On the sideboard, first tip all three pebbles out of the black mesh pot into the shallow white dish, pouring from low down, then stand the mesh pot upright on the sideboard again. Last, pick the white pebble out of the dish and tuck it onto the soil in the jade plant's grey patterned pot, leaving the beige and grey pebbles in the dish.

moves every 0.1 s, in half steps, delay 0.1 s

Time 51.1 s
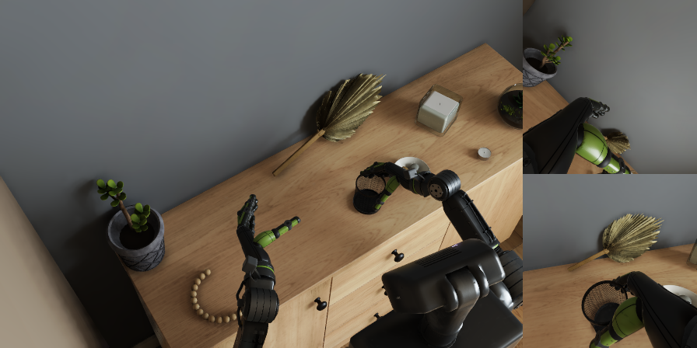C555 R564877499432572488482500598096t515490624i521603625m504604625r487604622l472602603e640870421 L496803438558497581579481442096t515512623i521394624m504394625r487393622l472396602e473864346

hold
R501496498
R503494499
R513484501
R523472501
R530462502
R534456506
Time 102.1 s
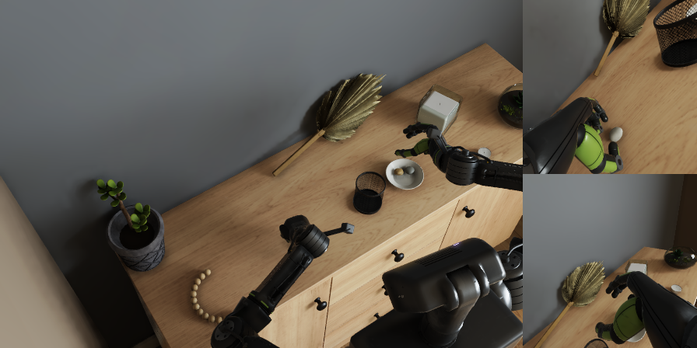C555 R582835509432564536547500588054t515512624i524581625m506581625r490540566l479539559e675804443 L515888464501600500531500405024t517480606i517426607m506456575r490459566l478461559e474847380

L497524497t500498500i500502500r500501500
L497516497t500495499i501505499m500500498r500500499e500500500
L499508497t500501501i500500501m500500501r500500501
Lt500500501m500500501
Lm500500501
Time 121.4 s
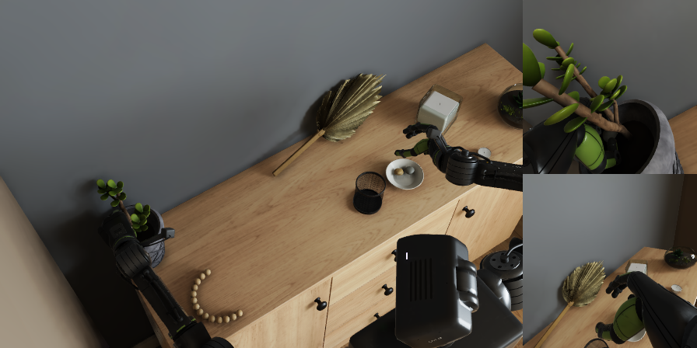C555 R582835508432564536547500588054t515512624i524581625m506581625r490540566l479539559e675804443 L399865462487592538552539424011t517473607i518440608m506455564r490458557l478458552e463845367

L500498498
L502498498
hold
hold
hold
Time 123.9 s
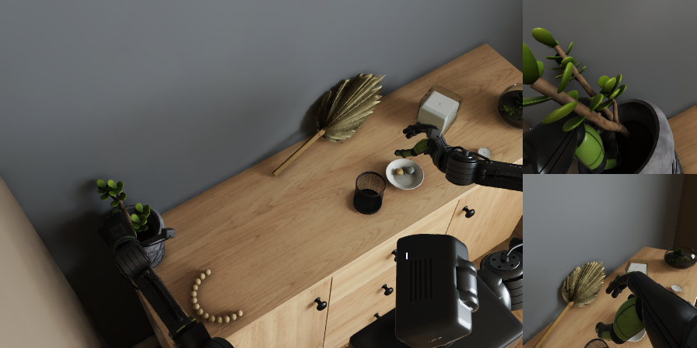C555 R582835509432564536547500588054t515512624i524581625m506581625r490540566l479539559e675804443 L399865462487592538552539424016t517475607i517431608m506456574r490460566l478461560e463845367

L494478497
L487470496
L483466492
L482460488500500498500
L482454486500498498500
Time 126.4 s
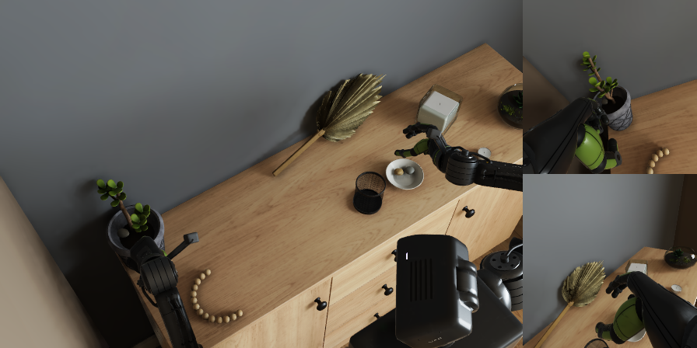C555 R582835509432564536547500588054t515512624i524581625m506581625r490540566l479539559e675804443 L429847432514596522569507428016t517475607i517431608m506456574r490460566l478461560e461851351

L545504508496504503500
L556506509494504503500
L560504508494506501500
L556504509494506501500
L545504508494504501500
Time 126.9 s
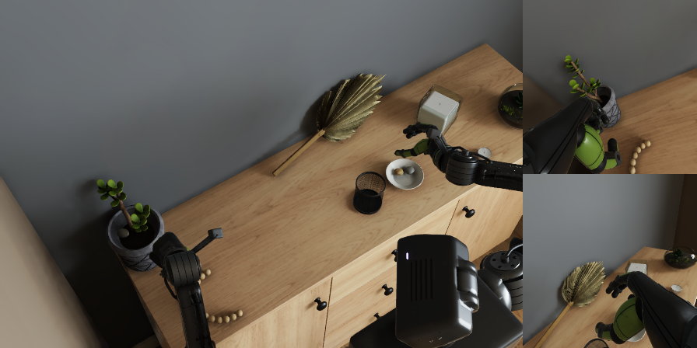C555 R582835509432564536547500588054t515512624i524581625m506581625r490540566l479539559e675804443 L444848434513598517566504425016t517475607i517431608m506456574r490460566l478461560e464854353

L533502506496504503500
L516500502
hold
hold
E498500
E482503
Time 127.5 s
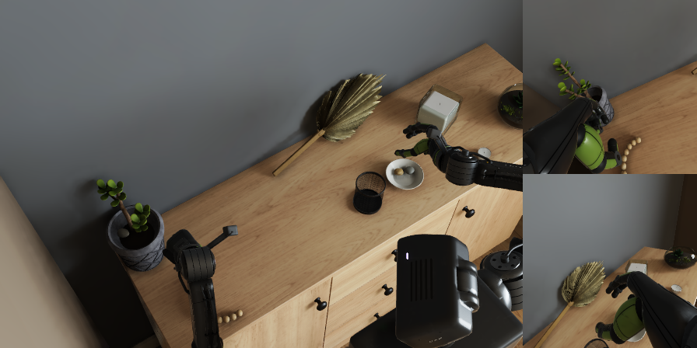C555 R582835509432564536547500588054t515512624i524581625m506581625r490540566l479539559e675804443 L448849435512598515564504423016t517475607i517431608m506456574r490460566l478461560e465854355

E454507
E420511
E391515
E374518
E373518
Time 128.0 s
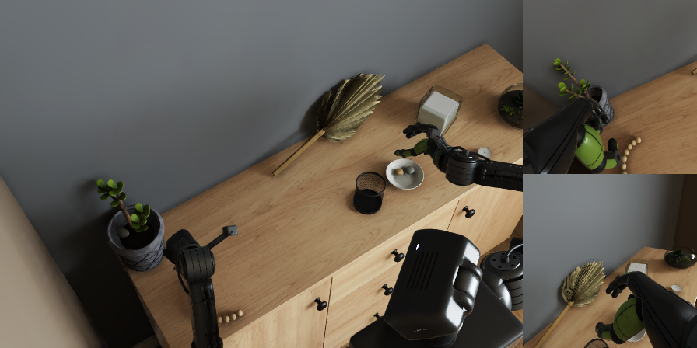C555 R582835509432564536547500588054t515512624i524581625m506581625r490540566l479539559e675804443 L448849435512598515564504423016t517475607i517431608m506456574r490460566l478461560e465854355

E387516
E416512
E451507
hold
hold
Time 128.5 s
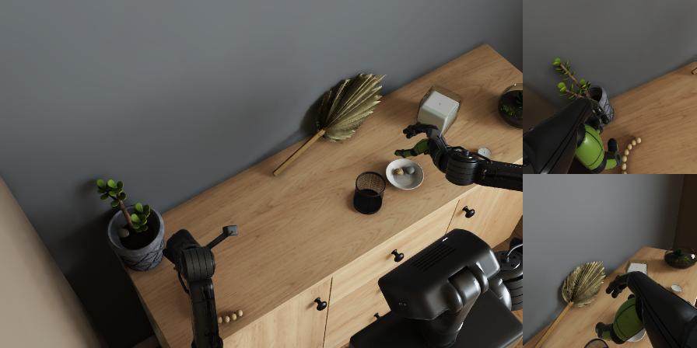C555 R582835509432564536547500588054t515512624i524581625m506581625r490540566l479539559e675804443 L448849435512598515564504423016t517475607i517431608m506456574r490460566l478461560e465854355

hold
hold
hold
hold
hold
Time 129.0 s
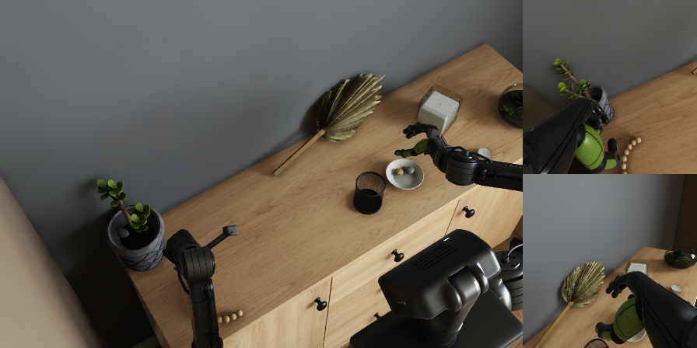C555 R582835509432564536547500588054t515512624i524581625m506581625r490540566l479539559e675804443 L448849435512598515564504423016t517475607i517431608m506456574r490460566l478461560e465854355

hold
hold
hold
hold
hold
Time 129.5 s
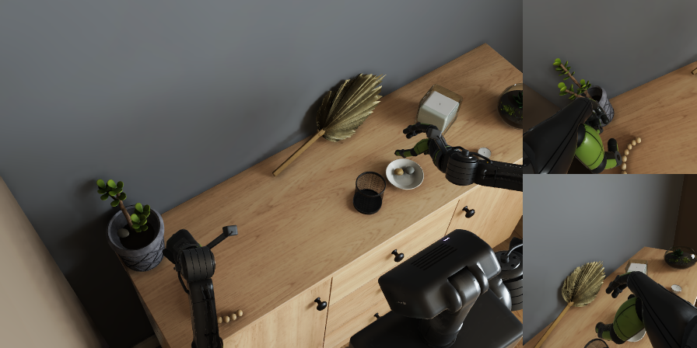C555 R582835509432564536547500588054t515512624i524581625m506581625r490540566l479539559e675804443 L448849435512598515564504423016t517475607i517431608m506456574r490460566l478461560e465854355

done
